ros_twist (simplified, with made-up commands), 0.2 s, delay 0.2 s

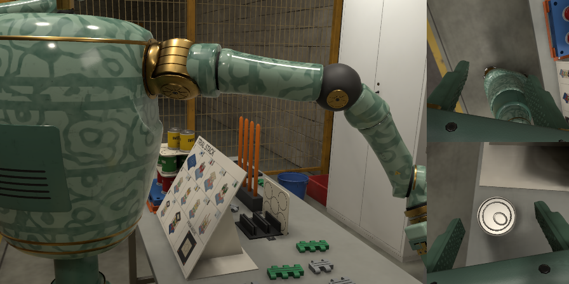R 56 -816 104, -39 -40 -83, -72 69 0, 82. L 438 261 465, 21 0 -98, 4 -100 0, 66. Base. Camera -782 -475 563, 95 19 -23, 20 -98 1

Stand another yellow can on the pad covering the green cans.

right_twist: {linear: {x: -0.001, y: -0.004, z: -0.082}, angular: {x: 0.00, y: 0.00, z: 0.00}}
right_gripper: {position: 0.082}
left_twist: {linear: {x: 0.000, y: 0.000, z: 0.000}, angular: {x: 0.00, y: 0.00, z: 0.00}}
left_gripper: {position: 0.066}
cmd_vel: {linear: {x: 0.000, y: 0.000}, angular: {z: 0.00}}
